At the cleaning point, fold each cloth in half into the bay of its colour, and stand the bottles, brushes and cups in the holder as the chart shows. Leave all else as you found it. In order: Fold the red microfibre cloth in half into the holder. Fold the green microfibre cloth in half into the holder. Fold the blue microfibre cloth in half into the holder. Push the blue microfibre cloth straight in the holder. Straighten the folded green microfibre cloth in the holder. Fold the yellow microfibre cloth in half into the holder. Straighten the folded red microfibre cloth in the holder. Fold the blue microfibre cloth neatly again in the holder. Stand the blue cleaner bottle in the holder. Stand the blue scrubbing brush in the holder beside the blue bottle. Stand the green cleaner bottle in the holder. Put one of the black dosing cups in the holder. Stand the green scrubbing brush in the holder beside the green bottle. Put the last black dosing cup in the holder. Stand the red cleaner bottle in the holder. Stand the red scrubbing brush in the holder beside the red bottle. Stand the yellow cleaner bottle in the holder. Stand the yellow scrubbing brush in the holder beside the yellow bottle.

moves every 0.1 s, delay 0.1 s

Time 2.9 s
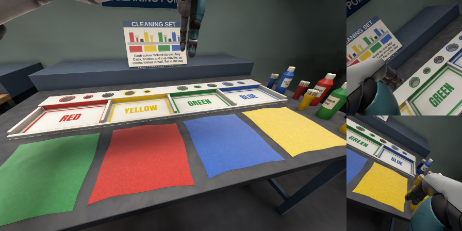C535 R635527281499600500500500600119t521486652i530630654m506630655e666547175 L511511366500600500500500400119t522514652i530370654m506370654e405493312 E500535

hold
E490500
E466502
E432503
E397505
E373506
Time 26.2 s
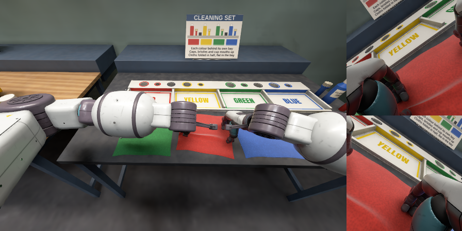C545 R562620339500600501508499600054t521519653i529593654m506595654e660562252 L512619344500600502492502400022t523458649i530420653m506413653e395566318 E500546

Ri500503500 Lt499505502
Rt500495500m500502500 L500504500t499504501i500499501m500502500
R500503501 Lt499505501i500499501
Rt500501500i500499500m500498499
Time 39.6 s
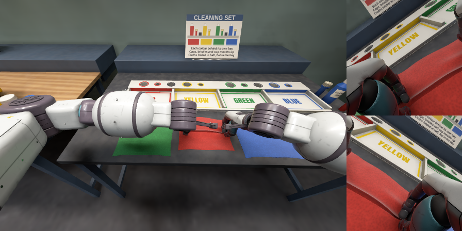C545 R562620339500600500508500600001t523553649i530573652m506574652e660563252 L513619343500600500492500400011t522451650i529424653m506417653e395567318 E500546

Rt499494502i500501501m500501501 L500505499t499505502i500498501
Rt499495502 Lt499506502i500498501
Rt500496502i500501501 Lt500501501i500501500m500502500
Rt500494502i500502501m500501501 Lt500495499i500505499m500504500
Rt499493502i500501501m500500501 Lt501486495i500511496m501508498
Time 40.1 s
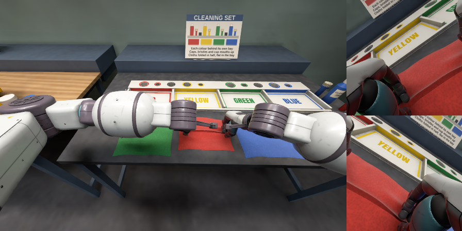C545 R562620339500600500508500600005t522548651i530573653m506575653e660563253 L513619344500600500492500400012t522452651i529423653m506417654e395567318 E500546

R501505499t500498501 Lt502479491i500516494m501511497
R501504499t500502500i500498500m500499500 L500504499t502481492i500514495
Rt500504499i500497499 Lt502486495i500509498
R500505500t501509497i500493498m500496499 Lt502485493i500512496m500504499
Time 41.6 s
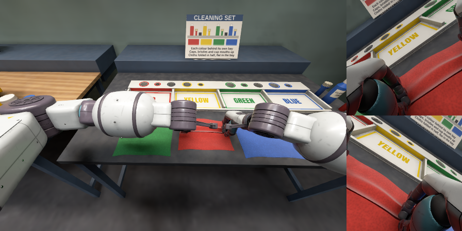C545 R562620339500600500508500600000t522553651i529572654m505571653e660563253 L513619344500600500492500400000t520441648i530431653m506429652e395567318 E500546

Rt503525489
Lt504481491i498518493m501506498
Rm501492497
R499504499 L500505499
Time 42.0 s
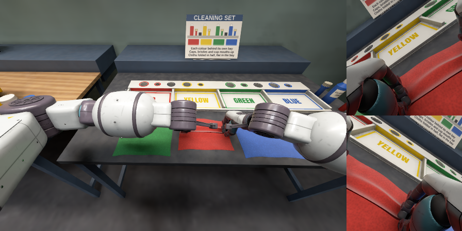C545 R562620339500600500508500600000t523554651i531572654m506570653e660563252 L513619344500600500492500400000t520440648i530431653m506429652e395567318 E500546

R499501499t502525488m501492497 L500501500i500518492m500507498
R499496500 L499496500
R500488500i498479492 L499489500i500519492
R500481500 L500482500t505480491
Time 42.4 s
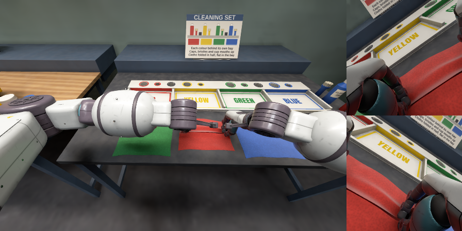C545 R562619339500600499508501600000t523554651i531572654m506568653e660563252 L512618343500600500492500400000t520440648i530431654m506433651e395567318 E500546

R500477499 L500477500
R500477500t502526488m500494497 L500477500i500520492m501504498e501486504
R500479500 L500479500t502511505i501499501m500497503e501485504
R500486500m500494497 L500486500t502508505i501503501m500500503
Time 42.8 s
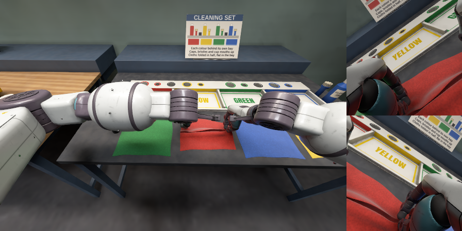C545 R562610339500600499508501600000t523554651i531572654m506567652e660560253 L512609343500600500492500400000t520440649i530430654m506433652e395563319 E500546

Ri498479491 Lt501508504i500504500m500501502
Rm501494497 Li500506499m500504500
Lt501490496i499508497m500503498
R500500500 L500500500t503478491i499515494m500507497
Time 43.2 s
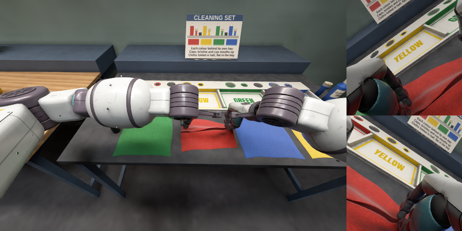C545 R562608339500600499508501600000t524554651i532572654m506567652e661559254 L512607343500600500492500400000t521448654i530433655m506434654e395561319 E500546

Lt504472488i499518492m500507496
Lt504479492i499515494m500505498
R500501500 L501501500t503486494i499510496m500502499
R500503500 L502502500t501497498i500505498m501500500
R500505500 L503504499t501509500i501496500m500495501
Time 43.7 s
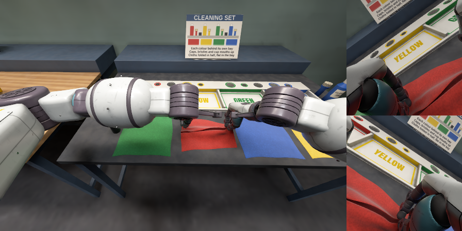C545 R562608339500600499508501600000t524554651i532572654m506567652e661559254 L512607343500600500492500400000t520444652i530433655m505436653e395561320 E500546

R500506501501500500500 L504505498501500500500t500508501i501498501m500498502
R500506501 L504506498t500509501i500495501m500495501
R500507500 L504506499501500500500
R500507500 L503506500t501506501i500495500m500494500
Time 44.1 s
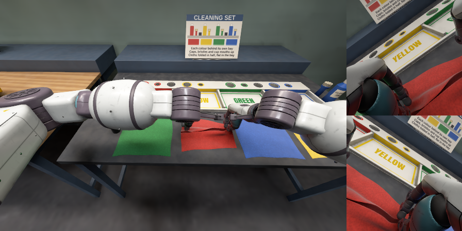C545 R562610339500600500508500600000t524554651i532572654m506567652e660560253 L514609343500600500492500400001t520453653i531431655m506432655e396562320 E500546

R500507501 L502507499t501501500i500499500m500498500
R500507501 L501507499t501503500i499497500m500496500
R500507500 L501507500t500501500i499500500m500499500
R500507499 L501507500t500504500i499496499m500496500
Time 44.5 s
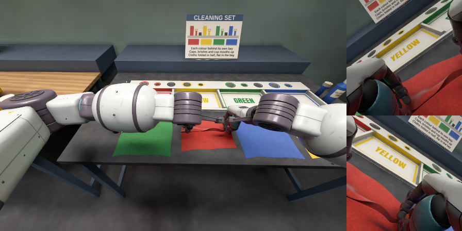C545 R562613339500600500508500600000t524554651i532572654m506567652e660561253 L515612342500600501492501400009t521457653i531427655m506428655e397564320 E500546

R500507500 L500508500t500501500i500500499m500499500
R500507500 L500508500t500503500i500496500m500496500
R500507500 L500508500t501506500i500494500m500494500
R500507500 L500507500t500509500i500490500m500491500
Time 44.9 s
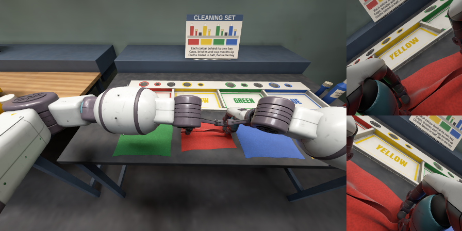C545 R562615339500600500508500600000t524554651i532572654m506567652e660562253 L515614342500600501492501400014t521459653i530425654m506425654e397566319 E500546

R500508500 L500507500t500511500i500489500m500489500e499500500
R500506500 L500506500t500512500i500489500m500489500
R501505500 L500504500t500510500i500491500m500490500
R501503500 Li500494500
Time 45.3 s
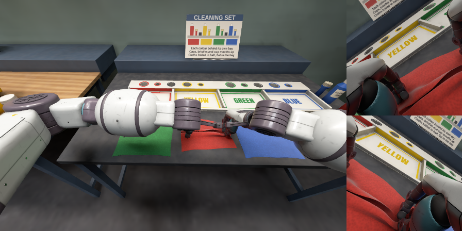C545 R562618339500600500507500600000t524554651i532572654m506567652e660563252 L515617342500600501492501400038t521471653i530413655m506413654e397566319 E500546

L500501500
hold
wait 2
L500501500
R500502500 L500502500
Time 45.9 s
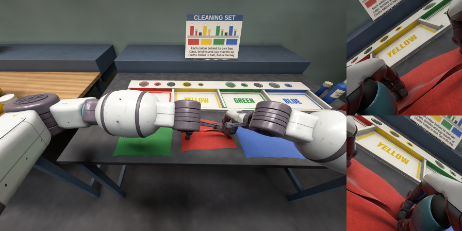C545 R562618339500600500508500600000t524554651i532572654m506567652e660563252 L515618342500600501492501400050t521477653i530407655m506407654e397567319 E500546

R500503500 L500504500
L500504501
R500502500 L500504501
R500502500 L500504500
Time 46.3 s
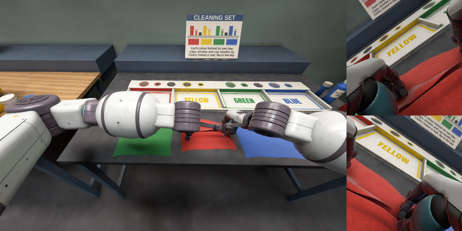C545 R562619339500600500508500600000t524554651i532572654m506567652e660563252 L515619342500600501492501400050t521477653i530407655m506407654e397568319 E500546

R500503500 L500505500t501500500
R500503500 L500504500
R500503500
R500503500
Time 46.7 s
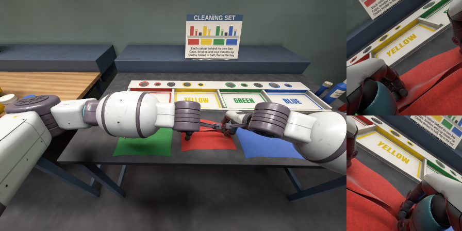C545 R562620339500600500508500600000t524554651i532572654m506567652e660564252 L515619343500600500492500400050t521477653i530407655m506407654e397568319 E500546

R501504500
Lt501500501
L500505500
R500503500
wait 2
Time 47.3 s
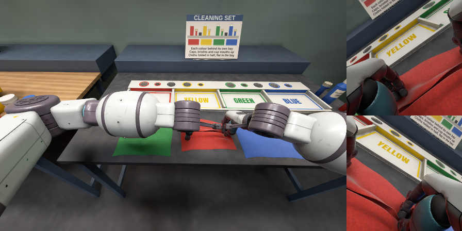C545 R562620339500600500508500600000t524554651i532572654m506567652e660564252 L515619343500600500492500400050t521477654i530407655m506406654e397568319 E500546

Rt502524489i497480492 Lt502500500
Rt500514494i497486495m500497499 L500505500
Rt499498500i498495499m500502501 L500504500500500500500
R501504500t498491502i498499500m499504502
R501505500t498488502i499501500m500507502 L500505501t502503500i500497500m500498500
Rt498486502i499504500m500508502 Lt501504500
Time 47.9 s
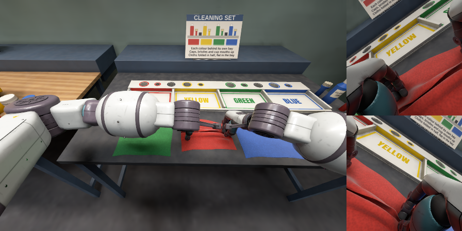C545 R562620339500600500508500600000t522550652i530571654m506569653e660564252 L515619342500600500492500400050t521477653i530407655m506406654e397568319 E500546

Rt499488502m500505501 Li500496500m500497500
Rt499488502i500505501m500504501 Lt501504500
Rt499487502i500506501m500505501 Lt501506500i500495500m500496500
Rt499485502i500507501m500507501 Lt501508500i500494500m500495501
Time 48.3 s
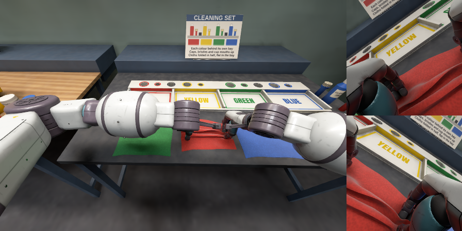C545 R562620339500600500508500600010t522544652i530574654m506574654e660564252 L515619343500600500492500400052t521478653i530405654m506405654e397568319 E500546

R500505500t499485502i500508501m499507501 Li500493500m500494501
Lt501508500
Rt500485501i500507500m499506500 Lt501509501i499495501m500493501
Rt500485501i500507500m500506500 L500505500t501510501i499495501m500492501
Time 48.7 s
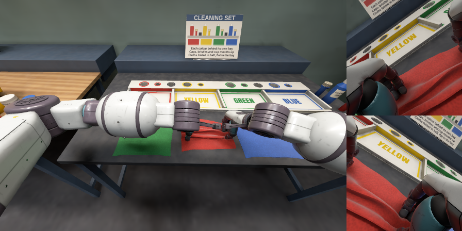C545 R562620339500600500508500600021t521538653i530579655m505579654e660564252 L515619343500600500492500400060t522482653i530400654m506403654e397568319 E500546

Rt500486502i500507500m500506501 Lm500492501
Rt500489502 L500506500t500507500i500496500m500494501
Rt501505500i500495499m500498500 Lt499504500i500496499
Rt502518496i500486497m501493498 L500505500t499496500i500501500m500501500
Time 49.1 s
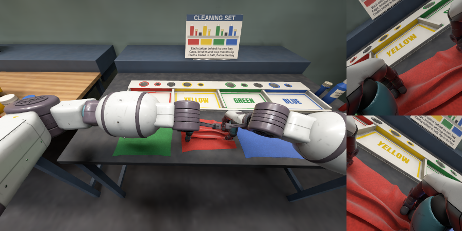C545 R562620339500600500508500600031t521533653i530586654m505584654e660564253 L515619343500600500492500400068t522486653i529398655m506398654e397568319 E500546

Rt503528491i500479494m501489496 Lt499490500i500506500m500503500
R501504501t503526492i500485496m501491497 L500505500t500485499i500511500m500505500
Rt502514495i500493498m500496499 Lt500485498i500509499m500506499
Rt500500501i500501501m500501501 Lt500492499i500503499m500503499
